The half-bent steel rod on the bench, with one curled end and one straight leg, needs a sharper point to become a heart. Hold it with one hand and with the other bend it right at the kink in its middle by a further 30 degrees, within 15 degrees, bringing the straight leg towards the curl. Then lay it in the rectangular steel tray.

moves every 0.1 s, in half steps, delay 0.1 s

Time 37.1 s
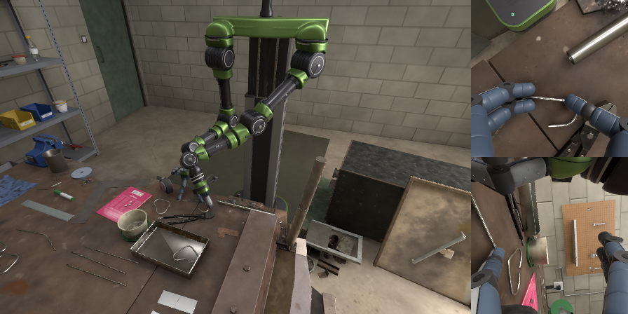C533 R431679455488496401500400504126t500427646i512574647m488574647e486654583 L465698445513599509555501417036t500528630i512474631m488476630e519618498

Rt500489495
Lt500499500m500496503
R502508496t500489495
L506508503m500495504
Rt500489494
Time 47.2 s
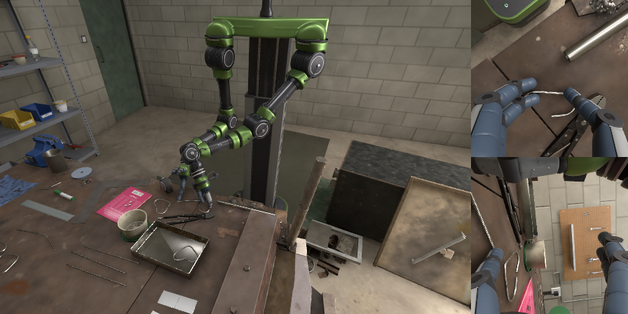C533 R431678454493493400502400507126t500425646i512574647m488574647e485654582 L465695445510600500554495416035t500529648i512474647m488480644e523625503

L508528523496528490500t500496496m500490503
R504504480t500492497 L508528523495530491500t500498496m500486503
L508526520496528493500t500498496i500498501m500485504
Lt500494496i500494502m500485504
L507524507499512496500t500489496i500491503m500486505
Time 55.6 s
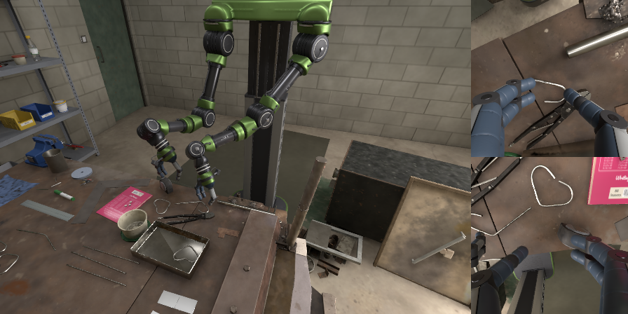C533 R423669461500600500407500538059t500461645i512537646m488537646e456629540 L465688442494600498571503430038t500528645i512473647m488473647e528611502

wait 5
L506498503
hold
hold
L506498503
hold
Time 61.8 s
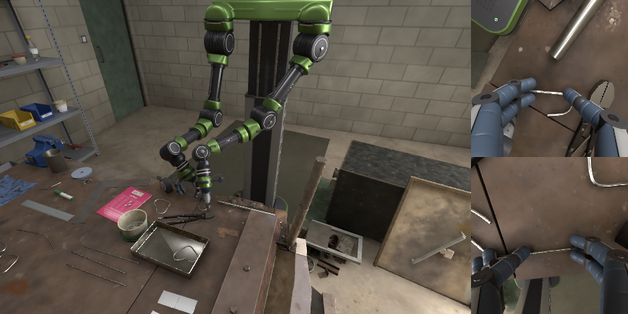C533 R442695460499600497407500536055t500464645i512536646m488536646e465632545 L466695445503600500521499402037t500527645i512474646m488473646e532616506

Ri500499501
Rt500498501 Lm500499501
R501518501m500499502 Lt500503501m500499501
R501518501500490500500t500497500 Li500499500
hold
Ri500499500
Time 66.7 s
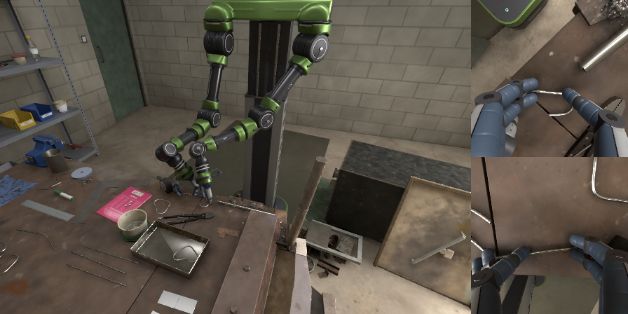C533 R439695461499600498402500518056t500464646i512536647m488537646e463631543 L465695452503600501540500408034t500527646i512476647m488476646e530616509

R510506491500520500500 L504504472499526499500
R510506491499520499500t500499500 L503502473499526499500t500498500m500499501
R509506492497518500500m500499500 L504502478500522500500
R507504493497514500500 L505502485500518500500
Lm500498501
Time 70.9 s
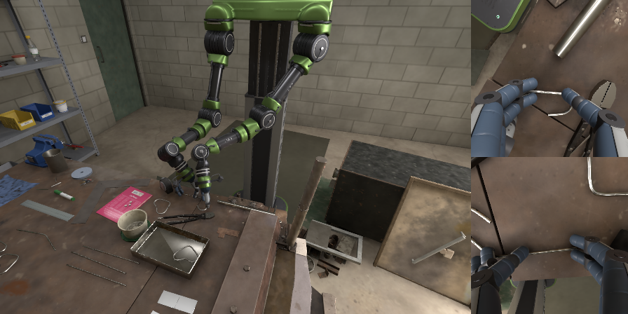C533 R440695459499600498405499531057t500463645i512536647m488537647e463631543 L465695446502600501525500403033t500525646i512475647m488476647e531615506

Rm500489500 L503520506500530497500
R503518494497472500500 L503520506500532497500
Rt500503500
Rm500488500
Rt500500501m500493501
R503518503t500499501m500498501 L507520507t500499500
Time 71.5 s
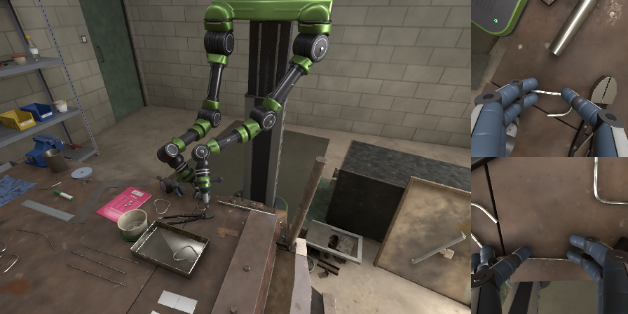C533 R441695457499600497402499522051t500465645i512536647m488530646e463631541 L464695445502600500516500401031t500524645i512475647m488477646e532617507

Rm500500501 Lm500493503
Rt500498501m500502501 Lt500501500m500492503
Rm500503501 Lm500491503
R503508503t500498501m500505501 L507508505500500497500t500501501m500490503
R501494501499500501500t500498501m500506501 L506494503500498500500t500501501
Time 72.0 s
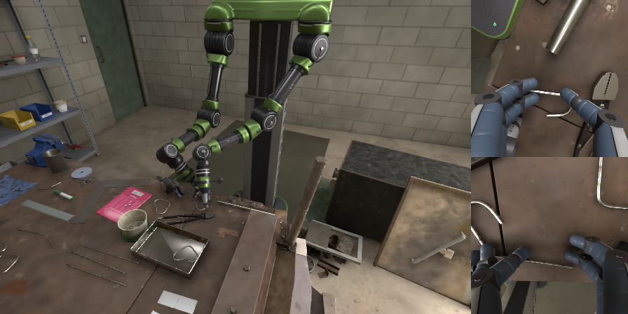C533 R441695457499600497402500519051t500465646i512536647m488529646e463631540 L464695446502600500512500401030t500524645i512476646m488479646e533617507

R496478493501500504500t500497501m500507501 L508476500504496502500t500502501m500489503
R490460480502496509500t500497500m500507501 L510460499510496505500m500489503
R486448464505494512500t500499500m500504500 L514448495515496505500m500494501
R483450455508492514500m500501500 L520448490520496506500m500504498
R486462458507492513500t500501500 L520462490517498506500m500507498
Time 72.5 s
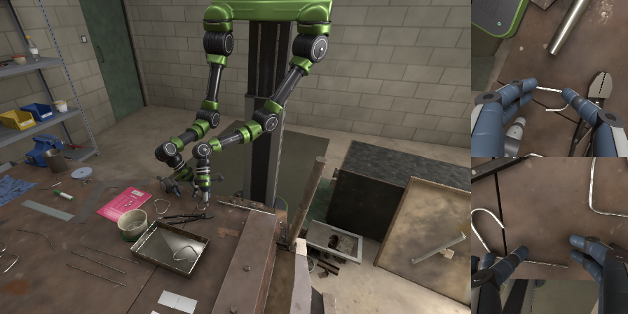C533 R439690454496600499402496517057t500462646i512536647m488537647e462629536 L465690445500600506514505401037t500525646i512475647m488468649e536619507

R491478473
L509490498m500504499
hold
R501498501500500500500
hold
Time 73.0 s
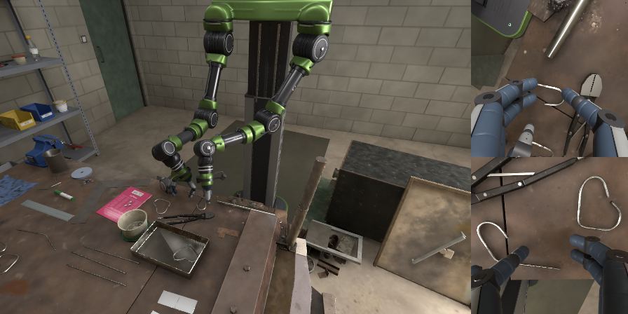C533 R437686450491600501401491514056t500463646i512536647m488536647e461627532 L467686444498599512515512402033t500526646i512475647m488475647e537619506

hold
hold
L501500501
hold
L500502503
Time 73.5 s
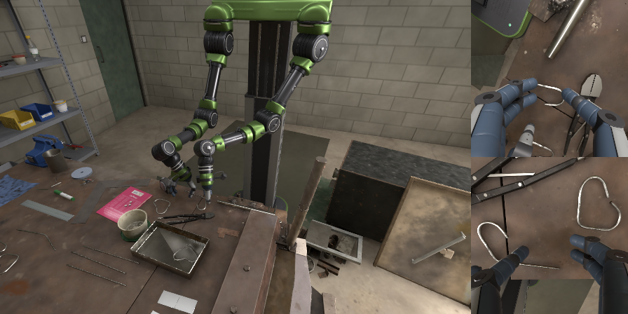C533 R437686449491600501401491514056t500463646i512536647m488536647e460627532 L467686444498599512515512402033t500526646i512475647m488475647e537619505

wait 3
L501500501
hold
hold
Lt500512500i500488500m500489500
Li500484502m500484502
Li500484502m500484502
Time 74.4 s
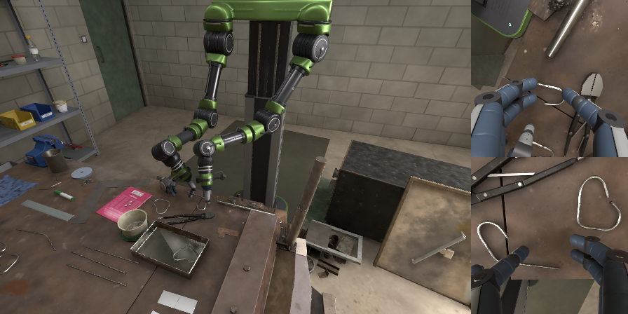C533 R437686449491600501401491514056t500463646i512536647m488536647e460627532 L467686444498599512515512402043t500531646i512470647m488471647e537619505

Li500484500m500484500
Li500484499m500484499
Li500484499m500484499
Li500484498m500484498
Li500484497m500484497
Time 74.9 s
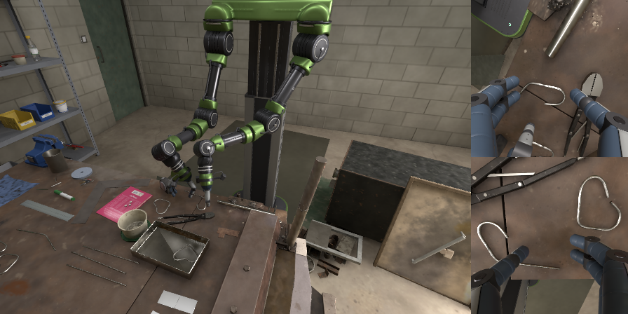C533 R437686449491600501401491514056t500463646i512536647m488536647e460627532 L467686444498599512515512402074t500537646i512446648m488446648e537619505

Li500484496m500484496
Li500484495m500484495
Li500484494m500484494
Li500486494m500486494
Li500489496m500489496
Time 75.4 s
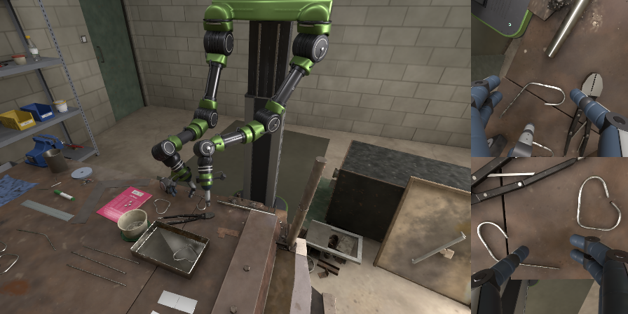C533 R437686449491600501401491514056t500463646i512536647m488536647e460627532 L467686444498599512515512402098t500537646i512422641m488423642e537619505

R503500503 Li500492497m500492497
Rt500492500i500512500m500511500 Li500494498m500494498
Rt500479500i500516500m500516500 Li500494498m500494498
Rt500487502i500516500m500516500 Li500494497m500494497
Rt500491501i500516498m500516498 Li500494497m500494497
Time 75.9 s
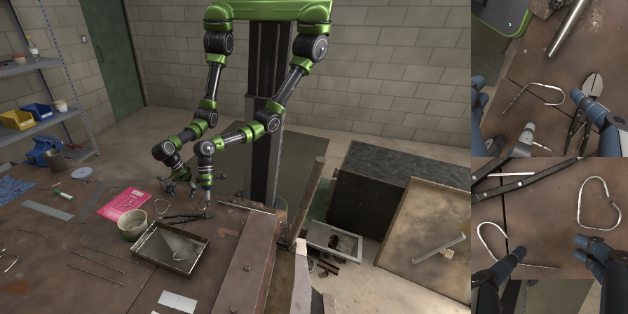C533 R437686449491600501401491514080t500451647i512547647m488547648e460627532 L467686444498599512515512402110t500537646i512410637m488410637e537619505

Rt500494501i500516497m500516497 Li500494497m500494497
Rt500492501i500516497m500516497 Li500495497m500495497
Rt500492501i500516496m500516496 Li500494496m500495497
Rt500492500i500516495m500516495 Li500494495m500495496
Rt500490498i500514495m500515494 Lm500495497
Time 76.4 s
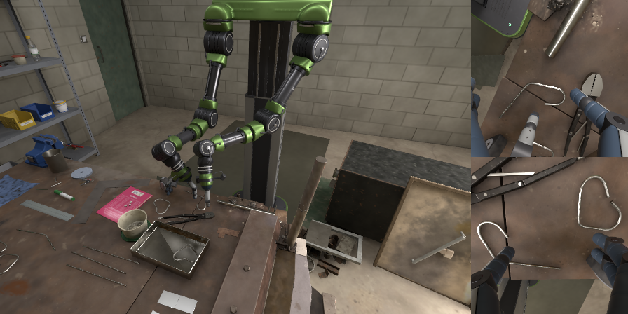C533 R437686450491600501401491514114t500439648i512570643m488570644e460627532 L467686444498599512515512402119t500537646i512401632m488402632e537619505

Rt500489498i500511496m500511496 Li500496497m500496497
Rt500490498i500508498m500508497 Lm500497498
Ri500506498m500506498
Rt500497499i500506498m500506498 Lm500497497
Ri500506497m500505498 Lm500498498
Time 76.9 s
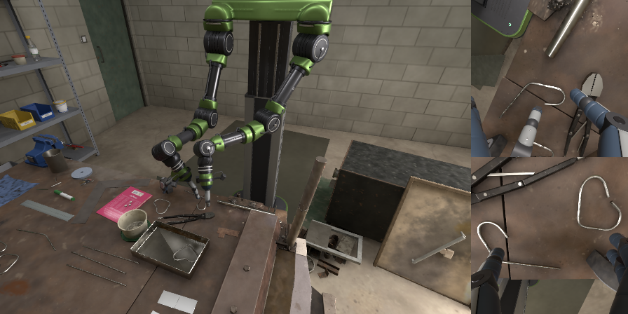C533 R437686450491600501401491514126t500425646i512585638m488585638e460627532 L467686444498599512515512402124t500537646i512396628m488397629e537619505

Ri500506498m500505498
Ri500505498m500505498 Lt500499500
Ri500505498m500505498 Lt500489502i500512510m500509508
Ri500506496m500505497 Lt500467503i500540524m500536522
Ri500506496m500505497 Lt500446497i500569528m500564527
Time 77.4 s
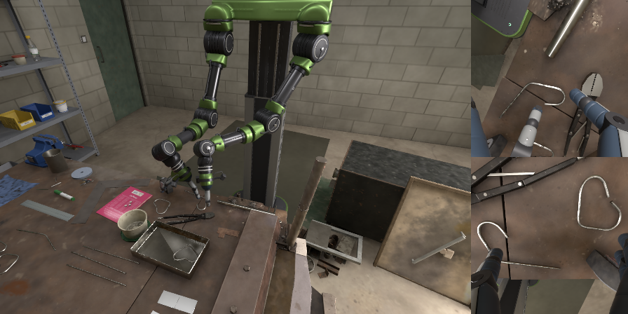C533 R437686450491600501401491514126t500425646i512594635m488594635e460627532 L467686444498599512515512402113t500532647i512401633m488402633e537619505

Ri500506496m500505496 Lt500434483i500576519m500575519
Rm500505497 Lt500450480m500553507
Ri500504497m500504497 Lt500471483i500531500m500526500
Ri500503498m500503498 Lt500485489i500514499m500516498
Rm500503498 Lt500488491m500516498
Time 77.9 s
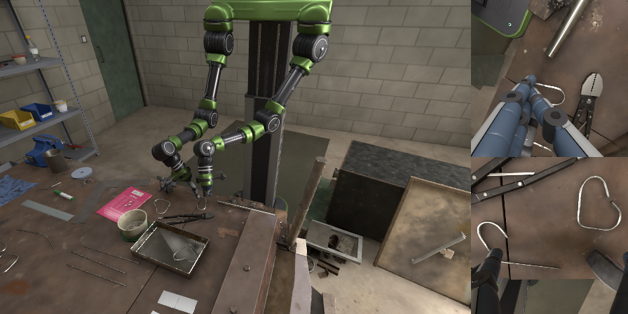C533 R437686450491600501401491514126t500425646i512603629m488601630e460627532 L467686444498599512515512402000t500475641i512472658m488471658e537619505

Rt500501500 Lm500516497
Rt500516506i500488510m500490509
Rt500549511i500460524m500459524 Lt500486490i500510500m500513497
Rt500579503i500432528m500433528 Lt500486490m500509498
Rt500596481i500425519m500425518 Li500510500m500510499
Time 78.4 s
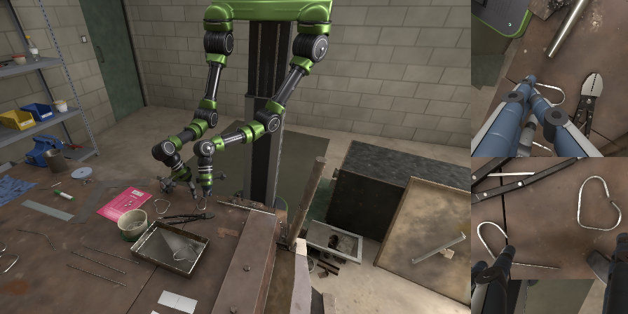C533 R437686450491600501401491514086t500467656i512572649m488568651e460627532 L467686444498599512515512402000t500474641i512471658m488475657e537619505

Rt500574473i500444507 Lt500489491
Rm500469499 Lt500490492i500512499m500511499
Rm500485498 Li500517499m500510499
Rt500518486i500490499 Lt500487490i500513499m500509500
Rt500517486 Lt500502501i500511499m500514499
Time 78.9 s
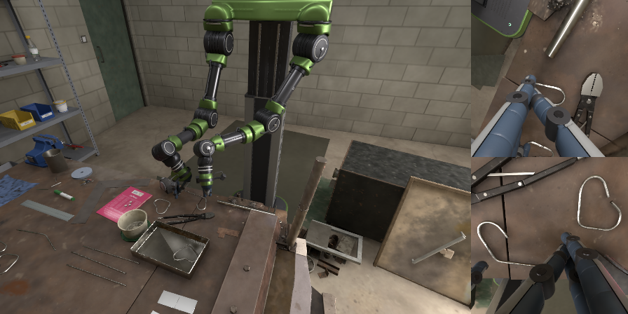C533 R437686450491600501401491514000t500522643i512525657m488525658e460627532 L467686444498599512515512402000t500476642i512472658m488474657e537619505

Rt500517487 Lt500508504
Rt500518485i500491500 Lt500508503
Lt500508503m500512498
Rt500519484m500487499 Lt500508502i500506500m500511498
Rt500519483 Lt500508502
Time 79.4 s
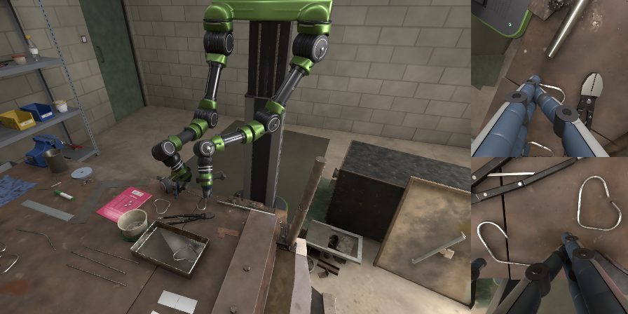C533 R437686450491600501401491514000t500521643i512526658m488524658e460627532 L467686444498599512515512402000t500484644i512479658m488482657e537619505

Rt500517485i500489499m500488499 Lt500508502
Rt500516485 Lt500507501i500504499
Rt500515486m500489499 Lt500508501m500506499
Rt500516486m500490499 Lt500508500
Rt500516485 Lt500508500
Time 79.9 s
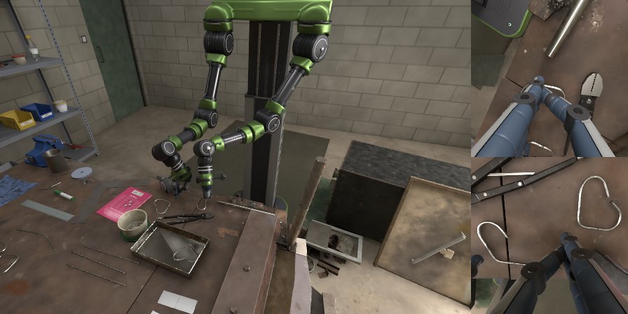C533 R437686450491600501401491514000t500521642i512525658m488524658e460627532 L467686444498599512515512402000t500492644i512485657m488488656e537619505

Lt500508500
Rt500516485m500491499 Lt500508499
Rt500516485i500490499 Lt500508499
Rt500516485m500491499 Lt500509500
Lt500511501
